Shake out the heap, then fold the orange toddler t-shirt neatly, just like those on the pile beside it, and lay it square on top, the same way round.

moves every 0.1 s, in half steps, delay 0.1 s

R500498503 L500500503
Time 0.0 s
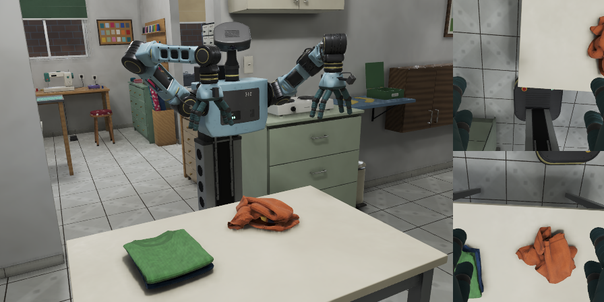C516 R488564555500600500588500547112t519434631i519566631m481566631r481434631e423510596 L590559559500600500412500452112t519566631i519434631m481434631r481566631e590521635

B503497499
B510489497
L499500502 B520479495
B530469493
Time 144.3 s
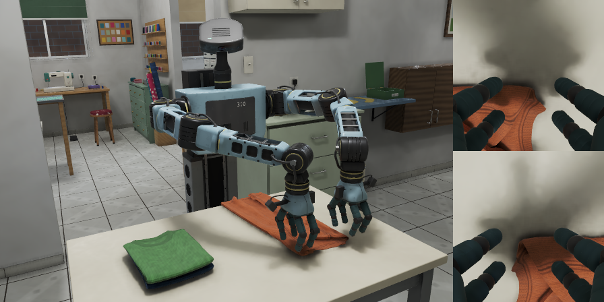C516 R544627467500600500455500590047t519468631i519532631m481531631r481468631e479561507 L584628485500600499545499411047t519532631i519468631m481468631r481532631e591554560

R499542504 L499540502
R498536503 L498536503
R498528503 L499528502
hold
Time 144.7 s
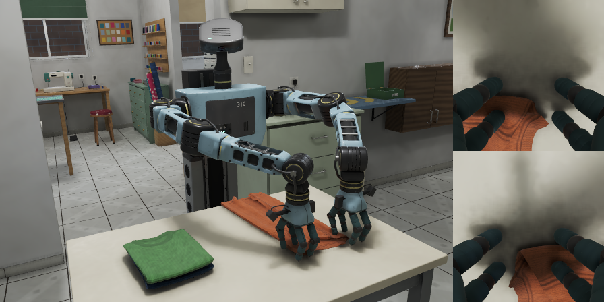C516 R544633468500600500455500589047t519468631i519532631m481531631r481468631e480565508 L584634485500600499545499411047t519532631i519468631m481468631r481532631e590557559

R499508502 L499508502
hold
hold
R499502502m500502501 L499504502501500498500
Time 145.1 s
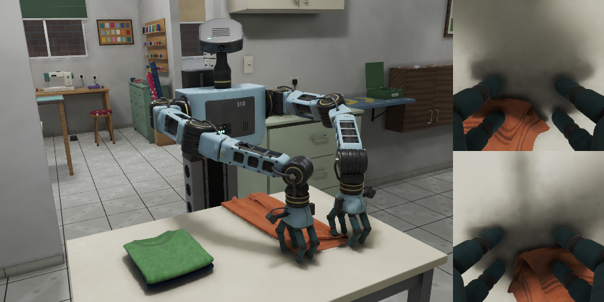C516 R544634468500600500455500590047t519468631i519532631m481531631r481468631e481565508 L584634485499600499545500411047t519532631i519468631m481468630r481532631e590558559

hold
Lm500499501
hold
R498502503t500505500i500495500m500496500r500505500 L498504503t500495500i500505500m500504501r500495500
R497502505m500495500 L498504506
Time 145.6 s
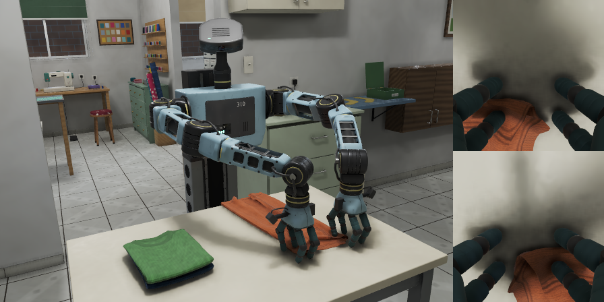C516 R544634468500600500455500589047t519468631i519532631m481531631r481468631e481565508 L584634485500600500545500411047t519532631i519468631m481469630r481532631e590558558

R495502507t500505500i500495500 L497504508t500495500i500505500
R496502509t500505500i500495500m500495500r500505500e493492495 L497504508t500495500i500505500m500504500r500495500
R496502509t500505500i500495500r500505500 L497504508t500495500i500505500m500504500r500495500
R496502509t500505500i500495500m500501500r500505500 L497504508t500495500i500505500m500504500
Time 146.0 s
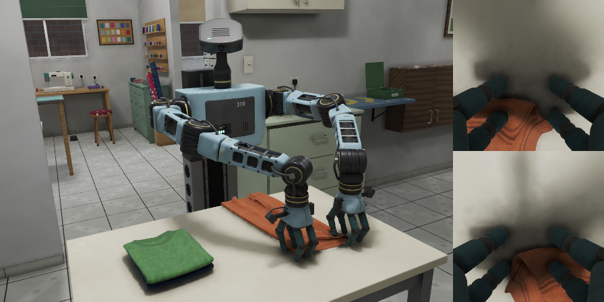C516 R544634469500600500455500589035t519475631i519526631m481527631r481474631e479564507 L583634486500600500545500411035t519525631i519474631m481473630r481526631e591558559

R494502508t500505500i500495500r500505500 L496504509t500495500i500505500m500504501r500496500
R494502508t500505500i500495500r500505500 L496504509t500495500i500505500r500496500
R494502508t500505500i500495500m500503501r500505500 L496504509t500495500i500505500m500503501r500496500
R495502511t500505500i500495500r500505500 L496504509t500495500i500505500m500503501r500496500
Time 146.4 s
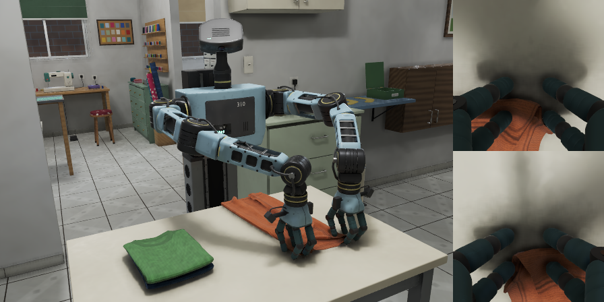C516 R543634470500600500455500590023t519481631i519520631m481526630r481480631e478564507 L583634487500600500545500411023t519519631i519480631m481477630r481522631e592557560

R495502511t500505500i500495500r500505500 L496504509t500495500i500505500m500503501r500496500
R495502511t500505500i500495500r500505500 L496504509t500495500i500505500m500503501r500496500
R494502508t500505500i500495500r500505500 L496504509t500495500i500505500m500503501r500496500
R494502508t500505500i500495500r500505500 L496504509t500495500i500505500m500503501r500496500
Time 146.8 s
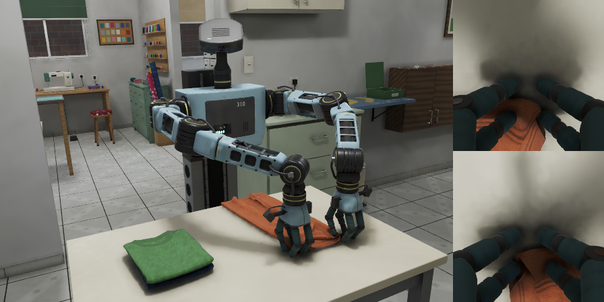C516 R543634471500600500456500590011t519487631i519514631m481525630r481485631e476563506 L582634488500600500545500411011t519513631i519485631m481482630r481518631e593556561

R494502508t500505500i500495500r500505500 L496504509t500495500i500505500m500503501r500496500
R494502508t500505500i500495500r500505500 L496504509t500495500i500505500m500503501r500495500
R494502508t500506500i500495500r500505500 L497504508t500495500i500505500m500503501r500501500
Rt500506500i500495500r500505500 Lt500495500i500505500m500503501
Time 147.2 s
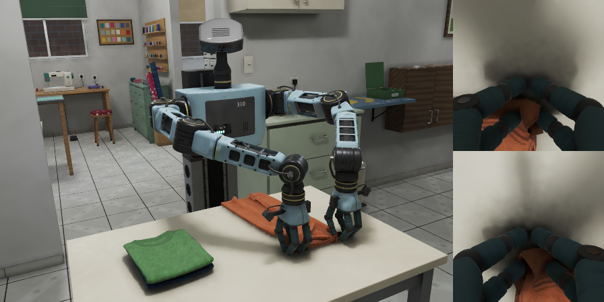C516 R542634472500600500455500590000t519493631i519509631m481525630r481490631e475563505 L582634489500600500545500411000t518507631i519491631m481486630r481514631e594555561

Rt500506500i500495500r500505500 Lt500495500i500505500m500503501
Ri500494500r500506500 Lt500495500i500506500m500503501
Ri500492499r500506500 Li500507499m500503501
R499502502r500506499 Lt500496498i500505498m500501500r500497499
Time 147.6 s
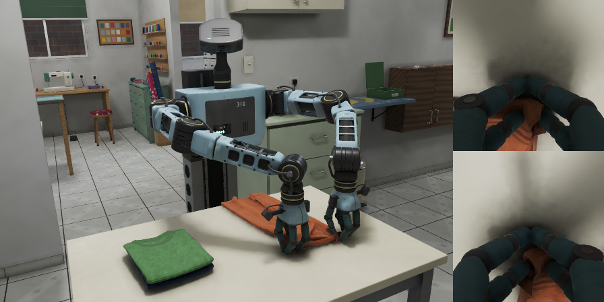C516 R542634472500600500456500590000t519496633i519508633m481526630r481494632e474563505 L581634489500600500545500411000t518504633i519492633m481489631r481517631e594555561

Rt500511495i500485493m500490498r500511494 Lt500489494i500516492m500511495r500486495
Rt500520488i500472482m500474491r500523484 Lt500480488i500529482m500524487r500472487
Rt500528480i500461469m500461481r500533473 Lt500472481i500540469m500534476r500463477
Rt500530479i500459466m500464481r500529475 Lt500472480i500541467m500532476r500466476
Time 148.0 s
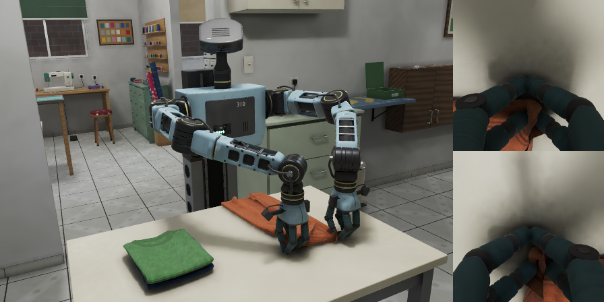C516 R542634472500600500456500590000t519497632i519507633m481519629r481503628e474563505 L581634489500600500545500411000t518503631i519493632m481494629r481511629e594555561

Rm500465481r500530474 Lm500533475r500466476
Rt500528480 Lm500533476
Li500541466
R499500502 L500502503
R498492503 L499494504
R497482505 L500484507
R494466508 L498466510
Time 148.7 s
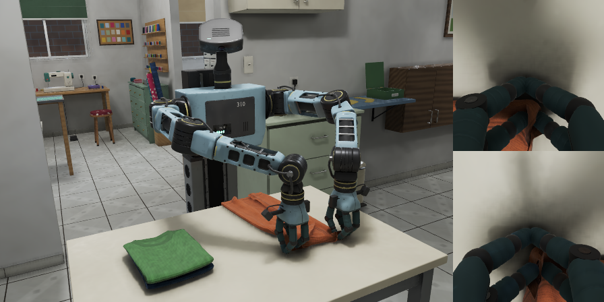C516 R542633473500600500455500590000t519498631i519507633m481519629r481503628e474562505 L582634489500600500545500411000t518502631i519493632m481494629r481510629e595555562

R492452511 L493452517e511466512
R489444516498498499500 L490442522498500499500
R485442521496498499500 L485442526497500498500
R482444526496498499500 L482444529496498499500
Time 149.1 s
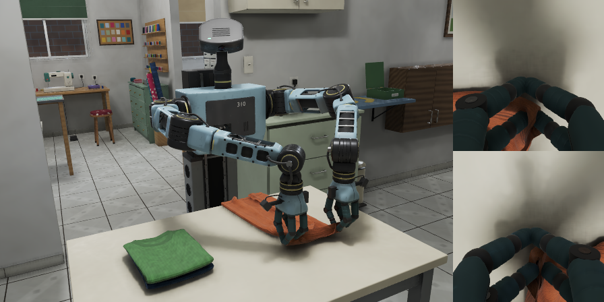C516 R541626474500600499455501589000t519498631i519507633m481519629r481503628e470558503 L580626492501600499545499411000t518502631i519493632m481494629r481510629e597548564

R479446530496498499500 L480446532496498499500
R476450534497498498500 L478448538496498499500
R477452537495498497500 L474452541497498498500
R475456539495498497500e463466494 L472456544495498497500
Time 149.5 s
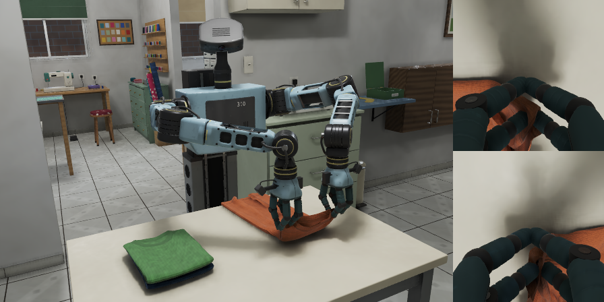C516 R538618479502600496454505589000t519498631i519507633m481519629r481503628e463553501 L577618497502600496546496411000t518502631i519493632m481494629r481510629e601542570

R475460539494498498500e463466496 L474462545495498497500
R474464541494498498500 L472464547494498498500
R475468543494498498500 L473468549494498498500
R475472543494498498500 L472470551494498498500
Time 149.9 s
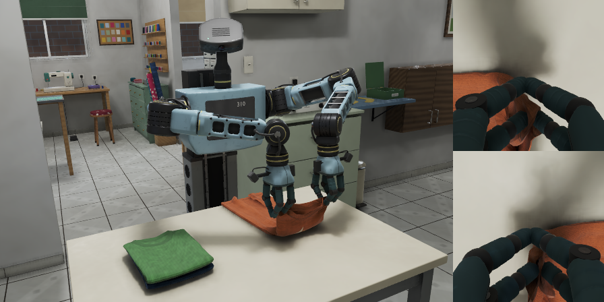C516 R534612485503600492453509588000t519498631i519507633m481519629r481503628e457548501 L573612504503600492547492412000t518502631i519493632m481494629r481510629e604537575

R475474543495498497500 L471474553494498498500
R475478539495498497500 L473480549495498497500
R480484532 L477484540
R487490522 L483490527498500499500
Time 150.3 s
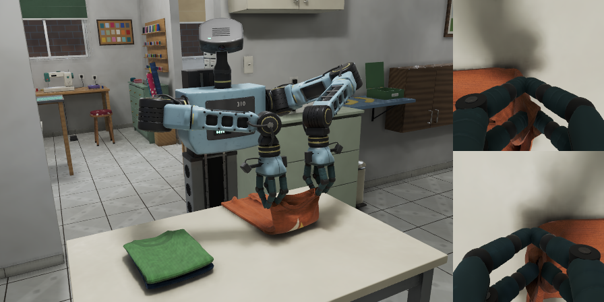C516 R531608491505599489452512587000t519498631i519507633m481519629r481503628e452545500 L569608512505599489548488413000t518502631i519493632m481494629r481511629e606533580

hold
R497498505
hold
hold
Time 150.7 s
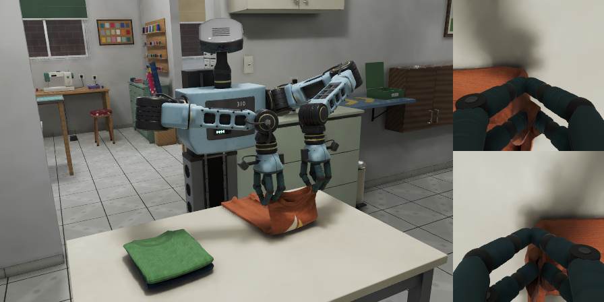C516 R530608493505599489452512587000t519498631i519507633m481519629r481503628e451545500 L568608513505599489547488413000t518502631i519493632m481494629r481511629e607533581

hold
hold
L500498503
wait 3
R497504505496500499500 L495504507497500498500
R493510510494498498500 L491510513495500497500
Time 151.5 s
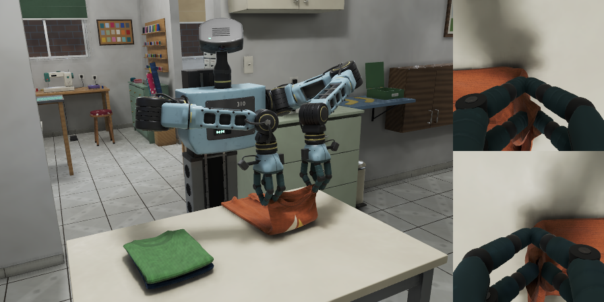C516 R530608493505599489452512587000t519498631i519507633m481519629r481503628e451545500 L568608514505599489547488413000t518502631i519493632m481494629r481511629e607533581

R489518516491498496500 L487518522492498494500e499492504
R487522522490498493500 L483522527489498495500e500492507
R485526526489498492500 L482526533487498494500
R485528526489498492500 L482528533487498494500
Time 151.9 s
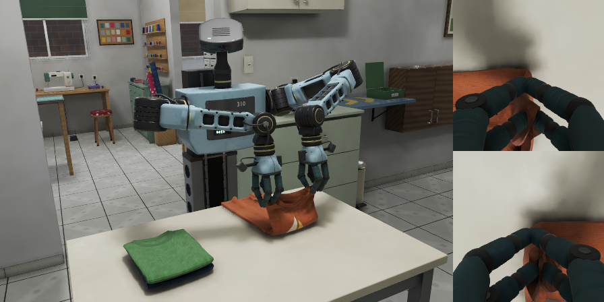C516 R529610495508598484452517586000t519498631i519507633m481519629r481503628e448546500 L566611516508598484548482414000t518502631i519493632m481494629r481511629e607531582

R487524522490498493500 L484526530490498493500
R489520516492498494500 L486520524493498495500
R492512511
R495506507 L494506508498500499500
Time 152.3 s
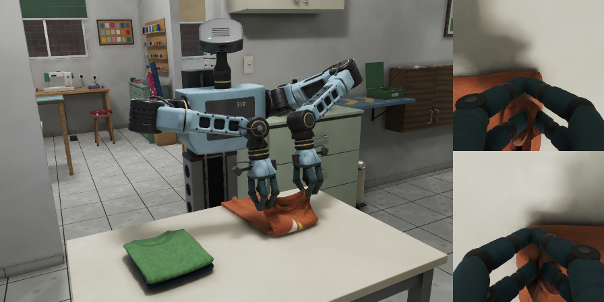C516 R527614498511597479452524584000t519498631i519507633m481519629r481502628e446547500 L564615521511597479548476416000t518502631i519493632m481494629r481511629e607531583

hold
hold
hold
hold
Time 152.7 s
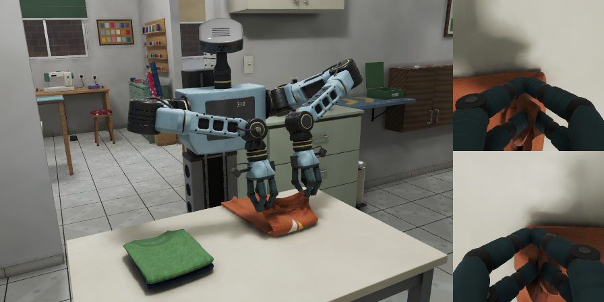C516 R526615498512597478452525584000t519498631i519507633m481519629r481502628e446547500 L564615521512597479548476416000t518502631i519493632m481494629r481511629e607531583

B494499500
L499498502 B482498500
B466497500
B452496500
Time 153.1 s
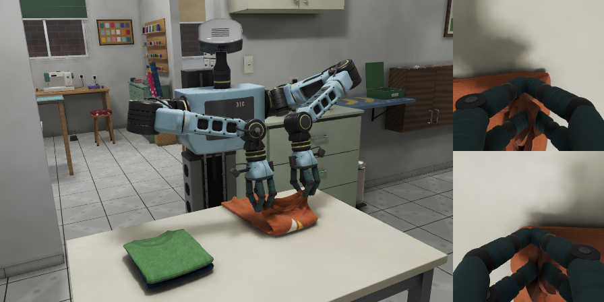C516 R524615503511597479452524584000t519498631i519507633m481519629r481502628e442547506 L561616526511597479548476415000t518502631i519493632m481494629r481511629e604531589

B443495500
B439495500
B440495500
B445495500
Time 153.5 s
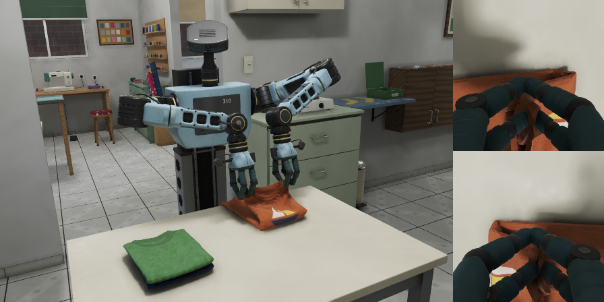C516 R511614526512597478452525584000t519498631i519507633m481519629r481502628e430547527 L548615549512597478548475416000t518502631i519493632m481494629r481511629e592531610

B455496500
B468497500
B484498500
hold
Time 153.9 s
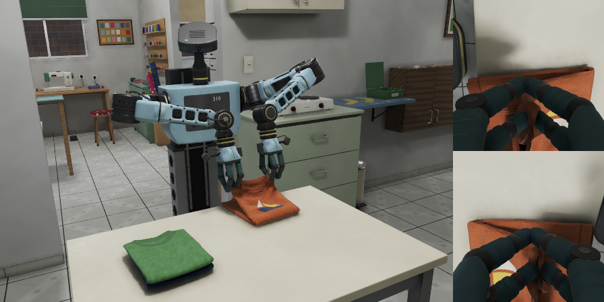C516 R503614538512597478452525584000t519498631i519507633m481519629r481502628e423547539 L541615561512597478548475416000t518502631i519493632m481494629r481511629e584531622

hold
hold
hold
hold
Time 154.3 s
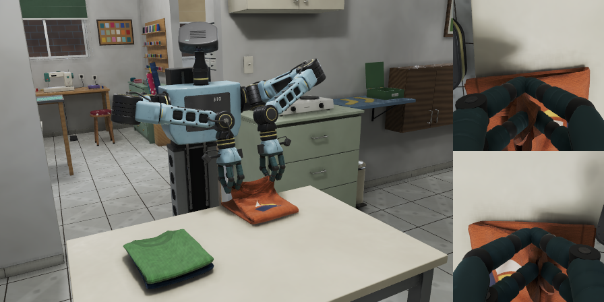C516 R504615537512597479452524584000t519498631i519507633m481519629r481502628e423547539 L542615560511597479548476416000t518502631i519493632m481494629r481511629e585531622

hold
hold
hold
hold
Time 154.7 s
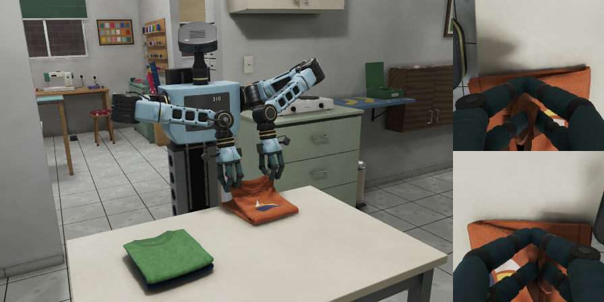C516 R504615537512597478452525584000t519498631i519507633m481519629r481502628e423547539 L541615560512597479548476416000t518502631i519493632m481494629r481511629e584531622

hold
hold
R497502505497500498500 L495504507495500497500
R495506507492500494500 L493510510492500494500
